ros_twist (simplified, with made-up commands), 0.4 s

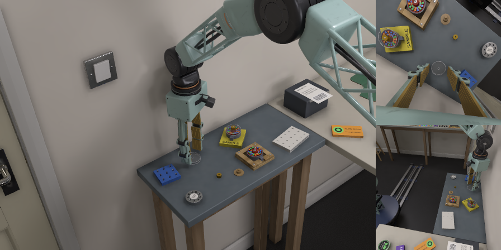R 1017 16 38, 0 0 -100, -44 90 0, 64. Camera 70 636 990, 67 -43 -60, -58 -81 -7

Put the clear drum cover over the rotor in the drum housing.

twist: {linear: {x: 0.000, y: 0.001, z: -0.025}, angular: {x: 0.00, y: 0.00, z: 0.00}}
gripper: {position: 0.064}
